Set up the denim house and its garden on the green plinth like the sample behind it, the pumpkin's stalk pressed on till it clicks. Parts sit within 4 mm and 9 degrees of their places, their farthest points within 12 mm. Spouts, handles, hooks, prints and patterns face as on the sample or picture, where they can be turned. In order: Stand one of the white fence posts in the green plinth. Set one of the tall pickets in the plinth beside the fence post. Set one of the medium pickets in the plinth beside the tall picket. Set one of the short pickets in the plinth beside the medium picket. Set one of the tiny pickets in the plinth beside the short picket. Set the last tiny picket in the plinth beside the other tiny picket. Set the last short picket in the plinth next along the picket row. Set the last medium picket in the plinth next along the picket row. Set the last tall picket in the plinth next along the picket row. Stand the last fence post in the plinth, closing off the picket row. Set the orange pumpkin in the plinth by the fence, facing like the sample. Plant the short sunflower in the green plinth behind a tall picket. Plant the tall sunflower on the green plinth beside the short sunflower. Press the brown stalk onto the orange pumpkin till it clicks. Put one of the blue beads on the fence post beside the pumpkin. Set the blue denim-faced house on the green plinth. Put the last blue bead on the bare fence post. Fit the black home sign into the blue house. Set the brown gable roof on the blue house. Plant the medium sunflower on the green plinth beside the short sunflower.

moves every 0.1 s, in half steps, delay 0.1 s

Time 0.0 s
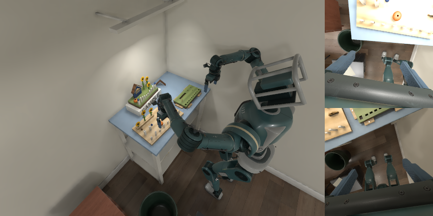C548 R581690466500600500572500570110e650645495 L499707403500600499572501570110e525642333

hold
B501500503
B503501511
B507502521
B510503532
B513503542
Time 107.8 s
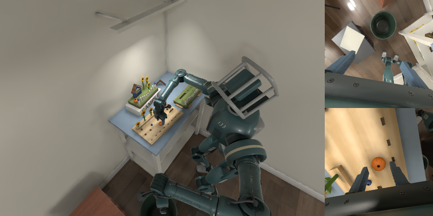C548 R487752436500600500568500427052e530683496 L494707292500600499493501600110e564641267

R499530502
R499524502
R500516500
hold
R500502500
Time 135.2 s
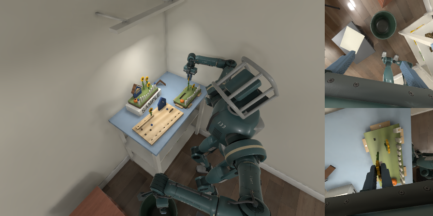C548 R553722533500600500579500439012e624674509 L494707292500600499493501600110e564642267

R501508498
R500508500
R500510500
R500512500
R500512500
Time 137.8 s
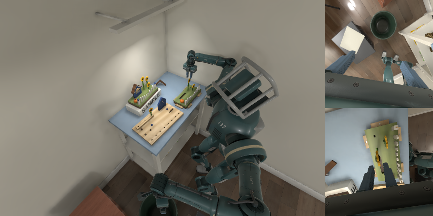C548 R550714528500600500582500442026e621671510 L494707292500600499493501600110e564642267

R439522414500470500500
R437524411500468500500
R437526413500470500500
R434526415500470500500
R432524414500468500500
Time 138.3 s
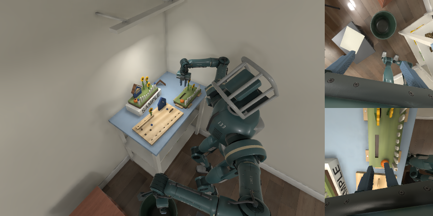C548 R533720505501600500594500467026e605672517 L494707292500600499493501600110e564642267

R430524415497468501500
R429526417497470501500
R429526419499470502500
R428524421500470500500
R426524421500470500500
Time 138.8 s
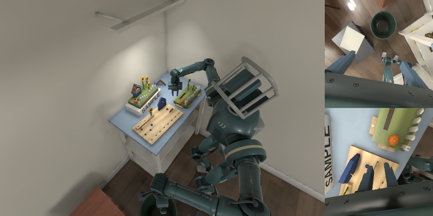C548 R514727482500600500600500496026e576679519 L494707292500600499493501600110e564642267

R426524422500470500500e391528479
R426526422499468502500
R421524423499468502500
R421526425500470500500
R420524427499470502500
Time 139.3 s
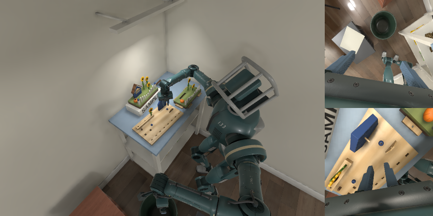C548 R494734461501600500597499524026e547687509 L494707292500600499492501600110e564641267

R420524427499468502500
R418524428499468502500
R415526430499470502500
R414526432499470502500
R416524434501470503500
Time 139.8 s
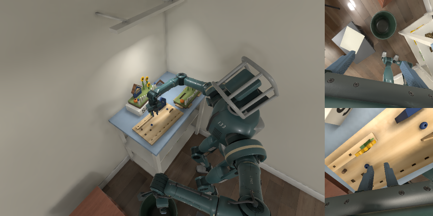C548 R472741441501600500586500551026e525692490 L494707292500600499492501600110e564641267

R418522439501470503500
R421522444499472502500
R433524454499478502500
R447524467499484502500
R466522481499490502500
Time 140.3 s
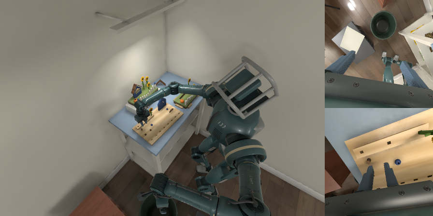C548 R452748426500600500571500570026e513693467 L494707292500600499493501600110e564641267

R480522490
R490514497
hold
hold
hold
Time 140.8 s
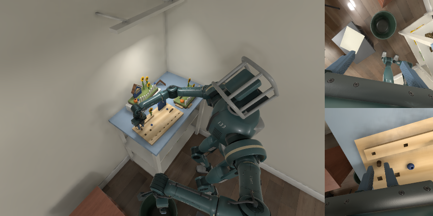C548 R448751424500600500569500573026e512693464 L494707292500600499493501600110e564641267

R500510500
R500520500
R500526500501500498500
R500526500
R501520498
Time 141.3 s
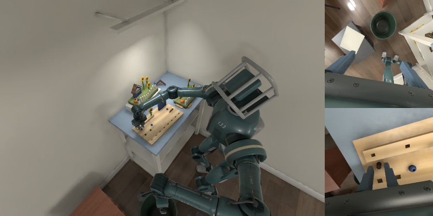C548 R448755424501600500569499572026e512696463 L494707292500600499492501600110e564641267

R500512500
R500506500
hold
hold
R500500500500500500474
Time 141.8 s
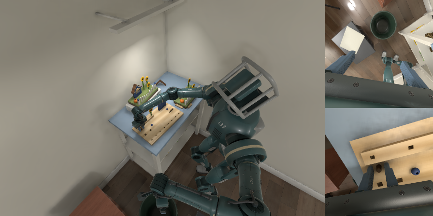C548 R448758424501600500569499572026e512696462 L494707292500600499492501600110e564641267

hold
hold
hold
hold
hold
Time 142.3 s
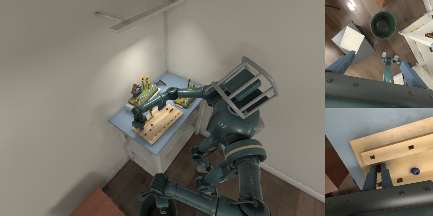C548 R448758424501600500569499572012e512696462 L494707292500600499493501600110e564641267

R500498500
R501484503
R506468506
R522454517
R541450531
R559460547
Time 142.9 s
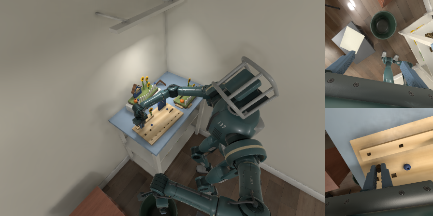C548 R453749428500600500569500572012e515693471 L494707292500600500493500600110e564641267

R573474560
R580486567
R582492567
R582494565
R582496565
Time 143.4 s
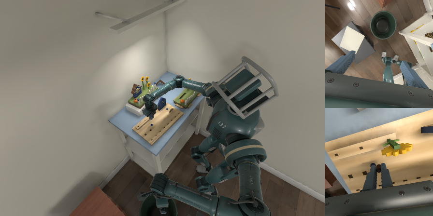C548 R473744445500600500569500572012e530692495 L494707292500600500493500600110e564641267

R582496565
R580494567
R580494567
R582494567
R582494565
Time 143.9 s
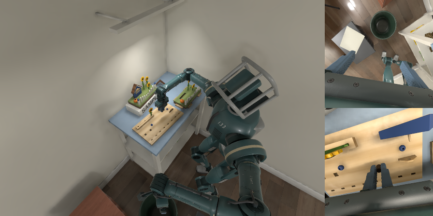C548 R495742463500600500569500572012e552687512 L494707292500600500492500600110e564641267

R580494565
R580494565
R580494567
R580494567
R579494564
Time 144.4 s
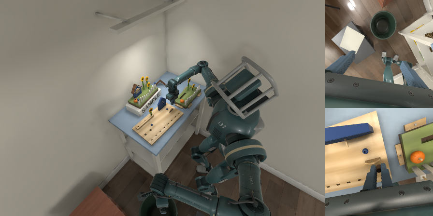C548 R517740481500600500569500572012e581677520 L494707292500600500492500600110e564641267

R572494558e601470498
R565496554e591476491
R552502543
R542508534
R525512520
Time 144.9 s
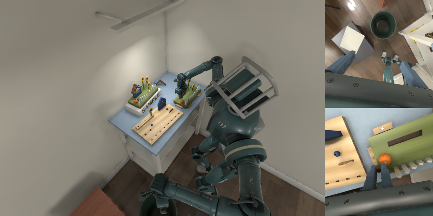C548 R533740494500600500569500572012e603670517 L494707292500600500492501600110e564641267

R514514510
R505510506
hold
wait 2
R498502499
R496506499
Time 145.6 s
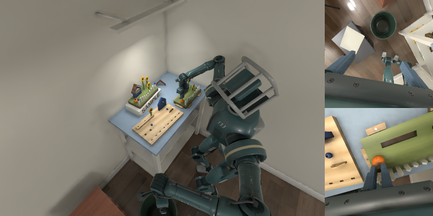C548 R535742495501600500569500572012e604669517 L494707292500600499492501600110e564641267

R498508499
R498510499
R500510500
R500508500
R500508500
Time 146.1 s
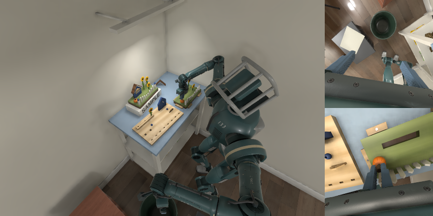C548 R534745495501600500569500572012e603670517 L494707292500600499493501600110e564641267

R500508500
R500510500
R500510500
R500510500
R499508502
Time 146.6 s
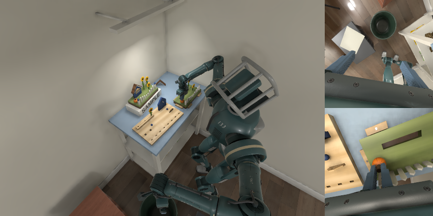C548 R535747495501600500569500572012e603669517 L494707292500600499493501600110e564641267

R499512502
R500516500
R500518500
hold
R500514500498500499500
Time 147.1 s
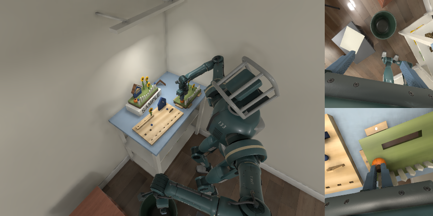C548 R535747495500600501569499572012e602669517 L494707292500600500493500600110e564641267

hold
hold
R500506500
R500500500498500499510
R500500500500500500509
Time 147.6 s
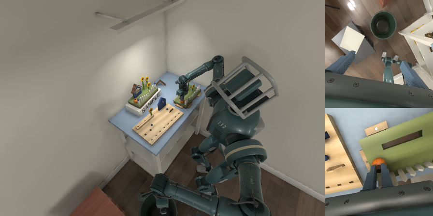C548 R535747495501600500569500572014e603669517 L494707292500600499492501600110e564641267

hold
hold
R498496499
R500482500
R498468499
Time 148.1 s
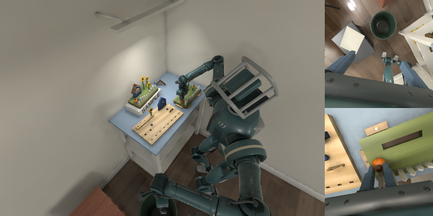C548 R534746495500600500569500572021e603669517 L494707292500600499492501600110e564641267

R490460491500502500500
R477460478500504500512
R456476459500510500500
R434494442500518500500
R423504432500522500500
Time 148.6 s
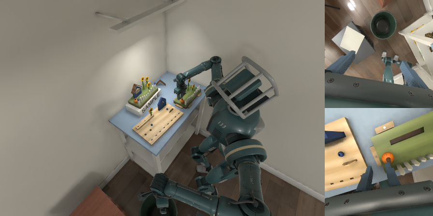C548 R525738487500600500574500567033e592673519 L494707292500600499492501600110e564641267

R420508427498522499500
R421510425500522500500
R420510427500522500500
R418510426499522502500
R418510426499522502500e393530460
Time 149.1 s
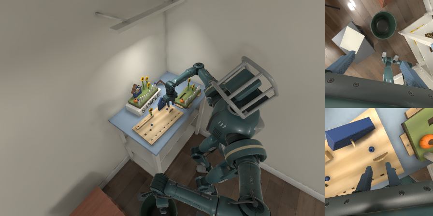C548 R504741467501600500587500550033e561685515 L494707292500600499493501600110e564641267

R420510427499522502500
R418510426499522502500
R420510427500522500500
R420510427500522500500
R423510430499522502500
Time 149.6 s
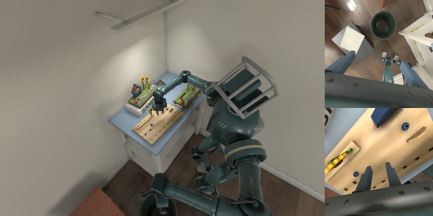C548 R482744447501600500595499531033e535691500 L494707292500600499493501600110e564641267

R432512437499520502500
R445520449499516502500
R457528462499510502500
R475530480
R490526493500502500500
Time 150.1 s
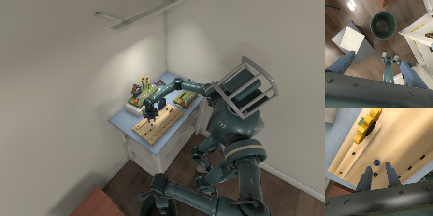C548 R468750435500600500598500519033e523695486 L494707292500600499493501600110e564641267

R498516499
hold
hold
hold
R498510499
R498520499
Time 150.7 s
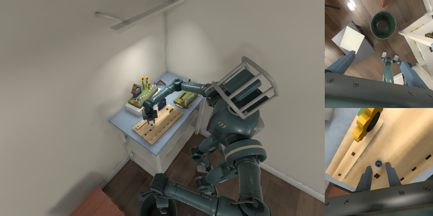C548 R468752434500600500598500518033e523696485 L494707292500600499493501600110e564641267

R501526498
R501526498
R500522500
R500514500
R500506500
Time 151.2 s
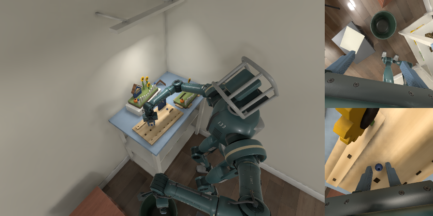C548 R468758434500600500598500518033e523699485 L494707292500600499492501600110e564641267

R500502500
R499500502501500498467
hold
R500500500
hold
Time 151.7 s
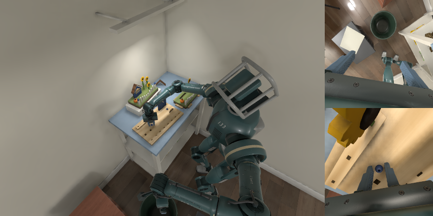C548 R468758434501600500598499518019e523699484 L494707292500600499492501600110e564641267

hold
hold
R500498500
R502484501
R507464504
R522446515500502500500
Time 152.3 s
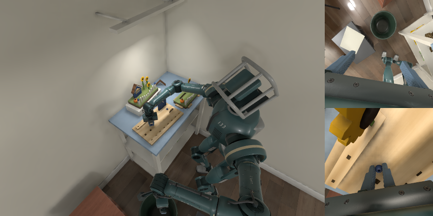C548 R468756434501600500598499518018e524697485 L494707292500600499493501600110e564641267

R541440530500504500500
R560448544500506500500
R576462553500506500500
R584476560500506500500
R588484561501506498500
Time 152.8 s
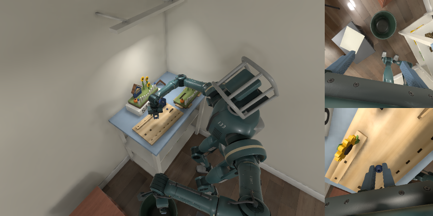C548 R483743445500600500599500514018e537692501 L494707292500600500493500600110e564641267

R588488561499508497500
R588490561499508497500
R588490561501508498500
R586488560501506498500
R586488560500506500500
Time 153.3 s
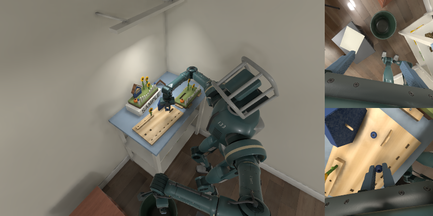C548 R506739461500600500600500507018e562685516 L494707292500600500492500600110e564641267

R585490562500508500500
R587490563501508498500
R586488560501506498500e626456506
R580490554500506500500
R571492549498506499500
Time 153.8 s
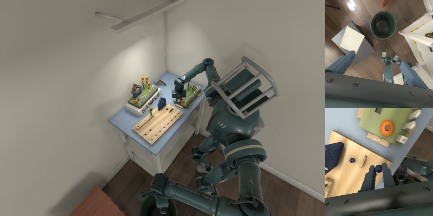C548 R529736477500600500600500501018e595673519 L494707292500600500492500600110e564641267

R558498541501506498500
R544504533
R529510522500502500500
R515514511
R505510504
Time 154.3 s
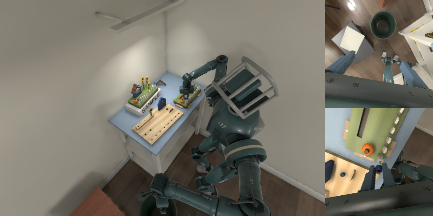C548 R542737486500600500600500497018e610667515 L494707292500600500492501600110e564641267

R501504503
hold
hold
hold
R498504499
R497508501
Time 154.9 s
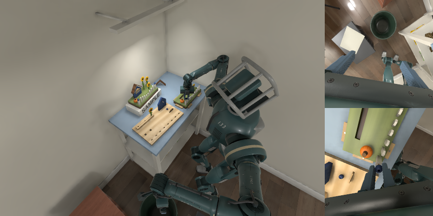C548 R542738487500600500600500497018e610667514 L494707292500600499493501600110e564641267

R499508502
R500508500
R501508498
R500510500
R500510500
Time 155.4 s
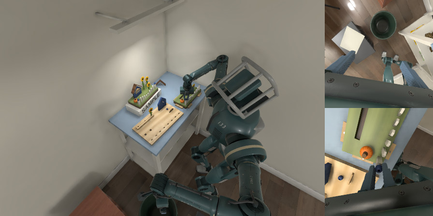C548 R542740487500600500600500497018e610667515 L494707292500600499493501600110e564641267

R500510500
R500512500
R500512500
hold
R500500500
